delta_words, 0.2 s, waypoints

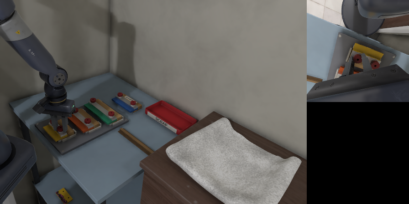R -292 596 704, 0 100 0, -100 0 8, 25. Camera 652, 6 53 84, 99 -10 0

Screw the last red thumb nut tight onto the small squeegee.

R left 1 cw 1 open 15
